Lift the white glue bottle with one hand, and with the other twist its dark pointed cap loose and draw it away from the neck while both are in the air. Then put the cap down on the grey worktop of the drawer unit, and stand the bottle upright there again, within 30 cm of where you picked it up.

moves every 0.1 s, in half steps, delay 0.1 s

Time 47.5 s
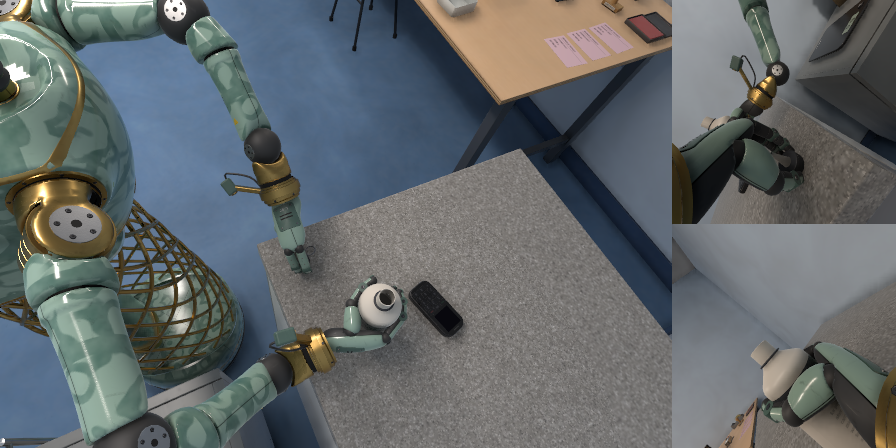C562 R528640300543484589590500457025t515515602i516557602m502548605e458610250 L496661321527595484471524593022t513479604i520444606m506444605e450599388

hold
hold
hold
R497498503
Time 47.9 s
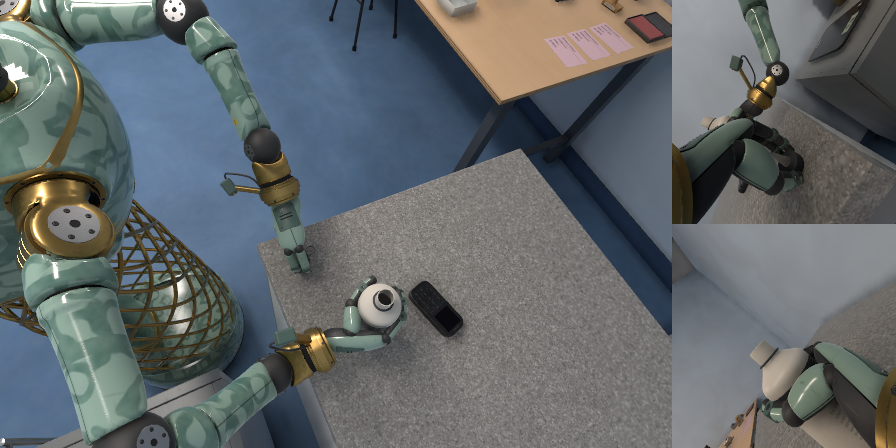C562 R528640300543484589590501457026t515515603i517557603m504549606e458610250 L496661321527595484471524593022t513479604i520444606m506444605e450599388

R497498505
hold
R495496504
hold
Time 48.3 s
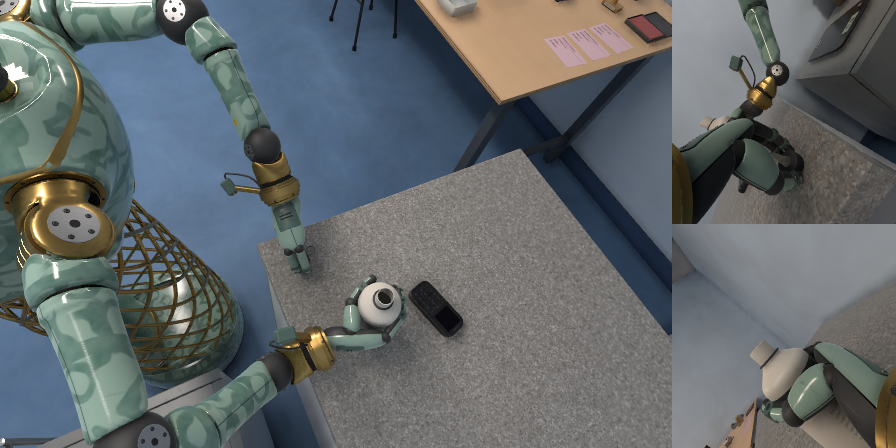C562 R528640301543484589590501457026t515515603i517557603m504549606e459610250 L496661321527595484471524593022t513479604i520444606m506444605e450599388

hold
Lt501491498i499506498m500504499
Lt500498500i500501500m500501500
Lt500501500i500499500m500499500
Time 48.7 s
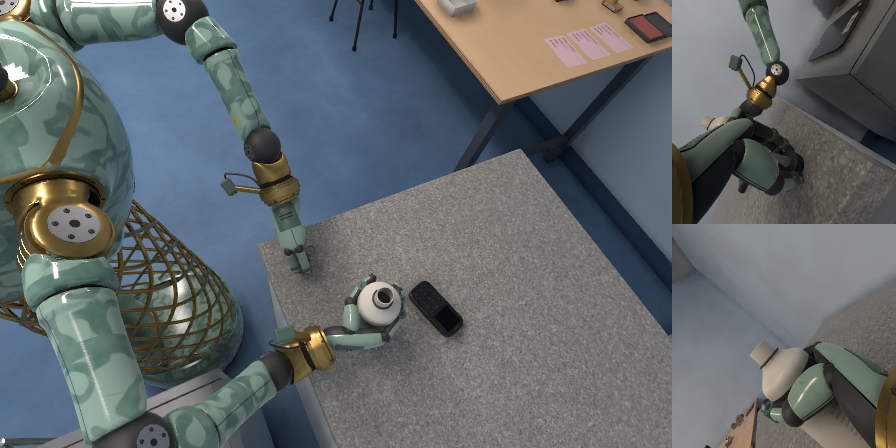C562 R528640301543484589590501457026t515515603i517557603m504549606e458610250 L496661321527595484471524593022t513479604i520444606m506444605e450599388

Lt500503500i500498500m500498500
Lt500504500i500497500m500497500
Lt500508500i499493499m500494499
Lt500515500i499487499m500488499
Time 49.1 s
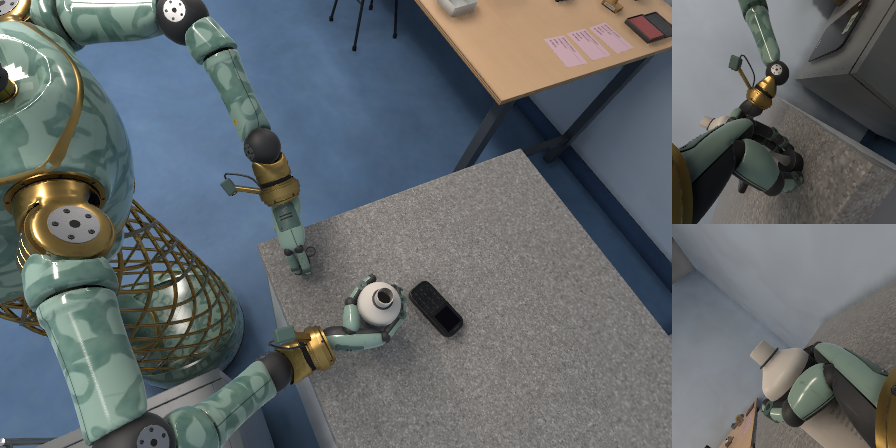C562 R528640301543484589590501457026t515515603i517557603m504549606e458610250 L496661321527595484471524593026t513479604i521441606m506441606e450599388

Lt500517500i499490499m500491499
Lt501518500i500495500m500495500
Lt501517500
L495500504t502515500
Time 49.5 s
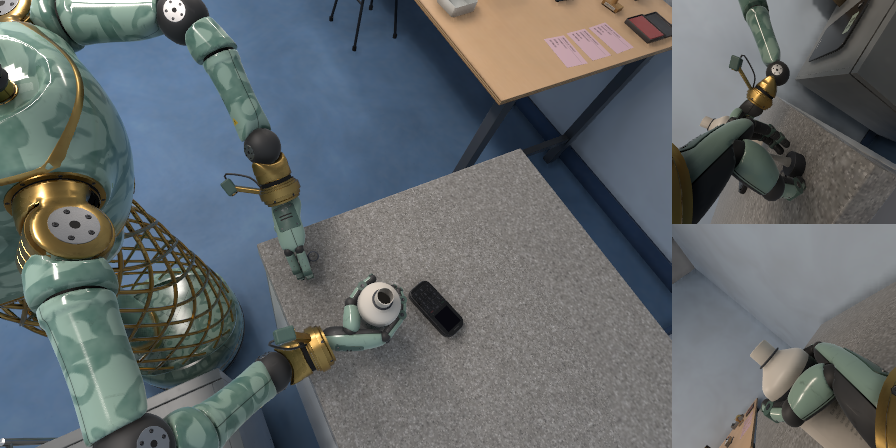C562 R528640300543484589590501457026t515515603i517557603m504549606e458610250 L496661320527595484471524593044t512487603i520430605m506431605e450599388

L495488504t502514500i500501500
R498502501 L494470505t502511500
R497510500 L493448504t501499501
R496516501499500498500 L485434505496500495500t500491501
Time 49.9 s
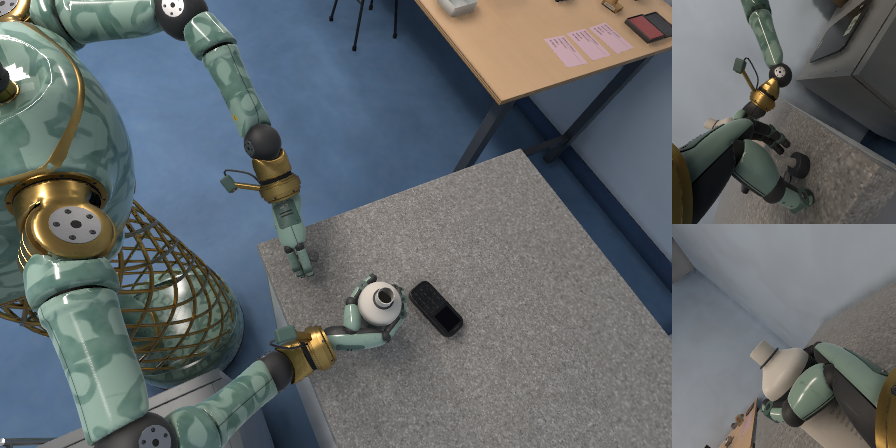C562 R528640301543484589590501457026t515515603i517557603m504549606e459610250 L496658321526595484471524593058t513501604i520431605m506431605e449596389

R497518500496500498500 L480426507491500487500t499490501
R497518500 L474428512487500479500t499492500
R496514501 L469438516486502478500
R497508503 L467452517487502479500
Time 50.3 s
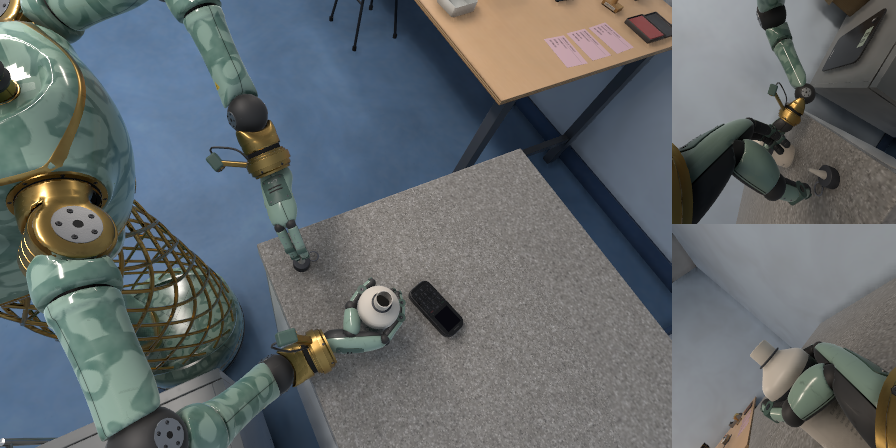C562 R528644300542485589590499457026t515515603i517557603m504549606e461612252 L493643322535591479473531591049t513492605i520431605m506431605e445583392

L472466516488500484500
L481480511492500488500
L490492503
L496498501
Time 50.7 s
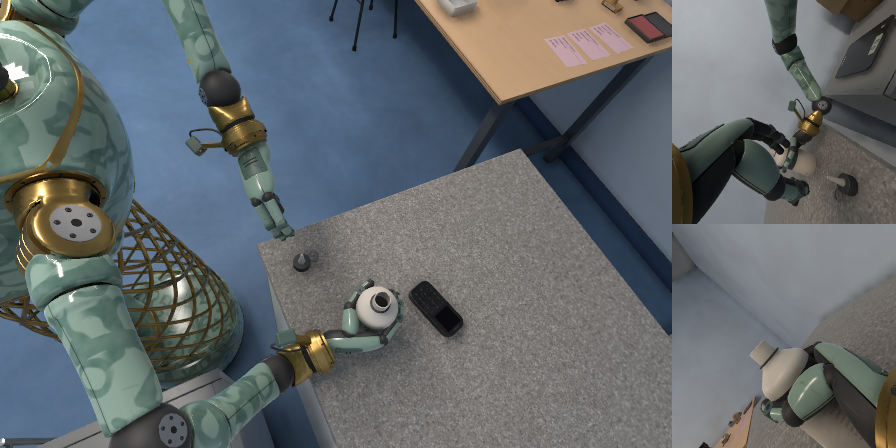C562 R528646301542485589590499457026t515515603i517557603m504549606e461613252 L488634325546584471479542588047t513490605i520431605m506431605e440574395

hold
hold
hold
hold
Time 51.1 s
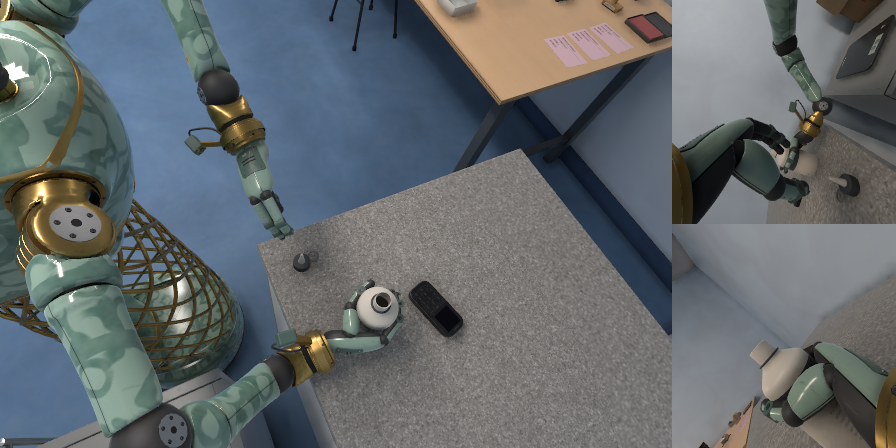C562 R528646301543485589590499457026t515515603i517557603m504549606e461613252 L488634325546584471479542588047t513490605i520431605m506431605e440574395

L494500502
L495500504
hold
L496500501
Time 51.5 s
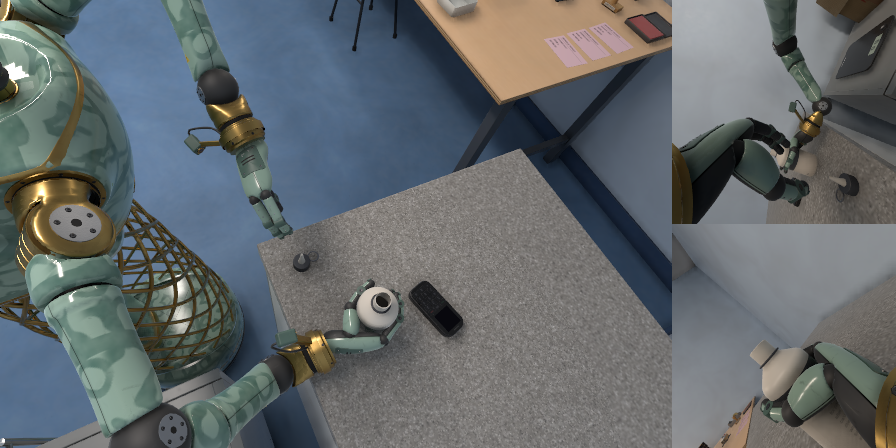C562 R528646301543485589590499457026t515515603i517557603m504549606e461613252 L488634326546584471479542588047t513490605i520431605m506431605e439574396

hold
Rt502537488i500488498m500482493
Rt502535489i500493499
Rt500514500i500513501m499499499
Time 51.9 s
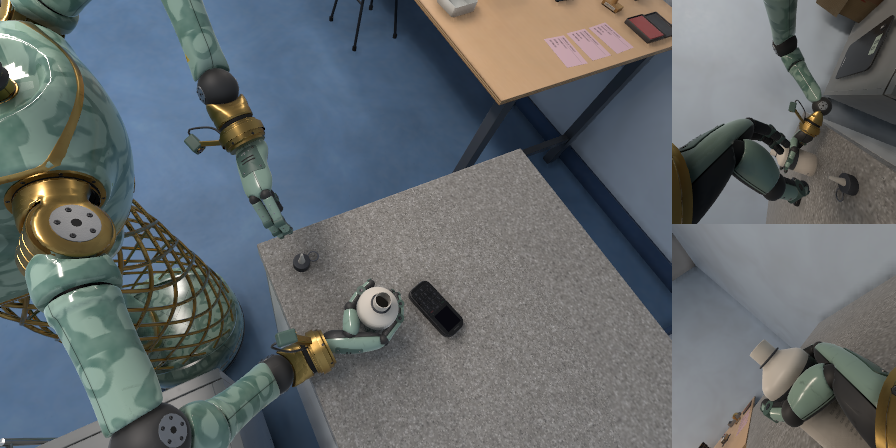C562 R528646301543486589590499457026t515514603i517557603m504549606e461613252 L488634326546584471479542588047t513490605i520431605m506431605e439574396

Rt500483502i500533497m499528500
Rt499462492i500546490m499553490
Rt498460487i500536488m500552486
Rt497472487i500520491
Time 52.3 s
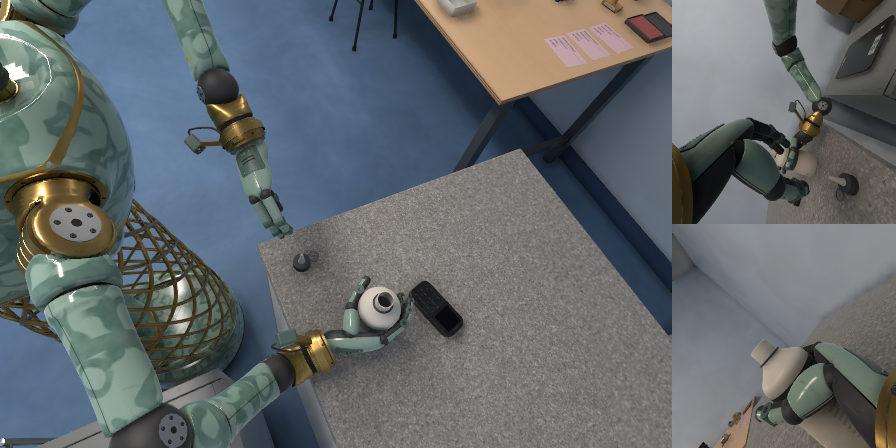C562 R528646301543486589590499457068t515499605i517586602m504574607e461613252 L488634326546584471479542588047t513490605i520431605m506431605e439574396

Rt498486490i500511493m500513492
Rm500507495
R496498501t500497497
R490498488496500501500t500498498
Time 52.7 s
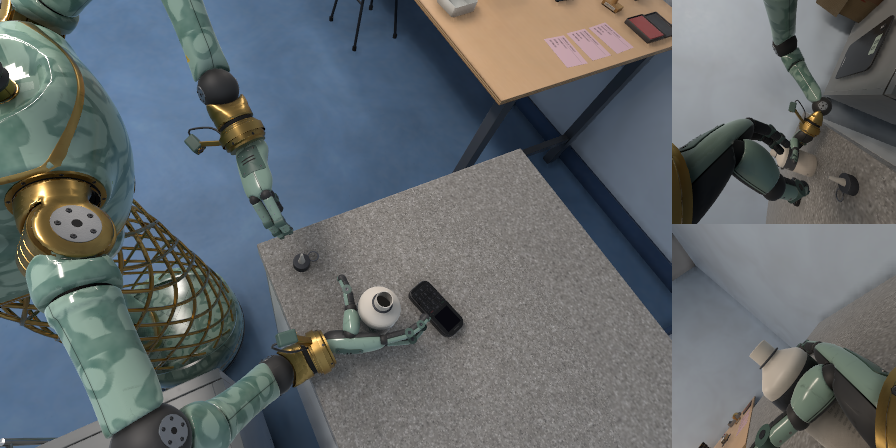C562 R528646301543485589590499457081t513470591i517609591m504608593e461613252 L488634326546584471479542588047t513490605i520431605m506431605e439574396

R482498470491500502500
R473492450487500506500
R467484434484500509500
R463474429479500510500
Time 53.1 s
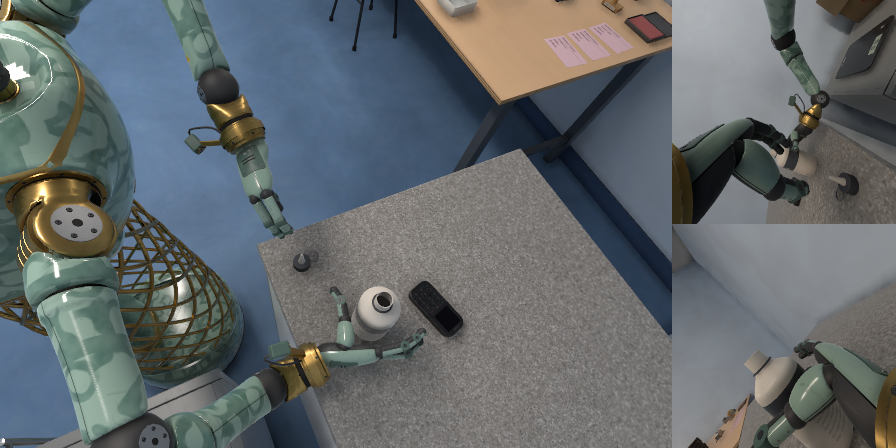C562 R525645294543492590590499457081t513469589i517610590m504611591e456609249 L488634326546584471479542588047t513490605i520431605m506431605e439574396

R463466432478500511500t499500500e444442484
R470464447479500510500 L497500503
R480468464485498507500
R490478482491500505500
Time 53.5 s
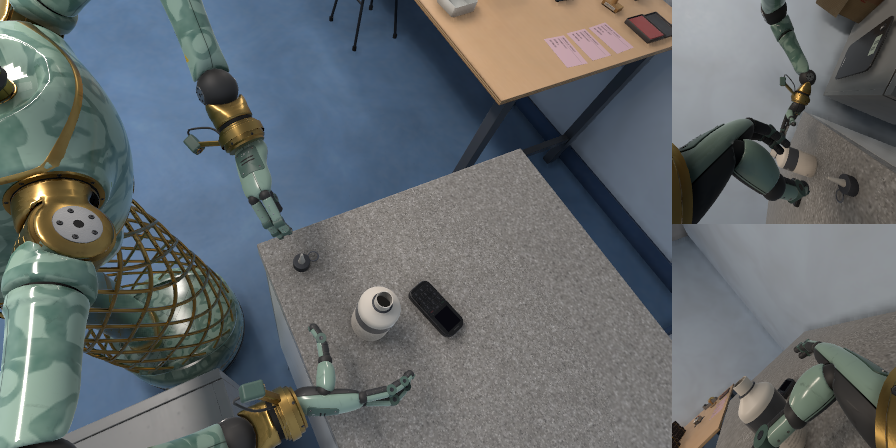C562 R518639279543510590590500457081t512469589i517610590m504611591e443596245 L488634326546584471479542588047t513490605i520431605m506431605e440574396

hold
hold
hold
hold
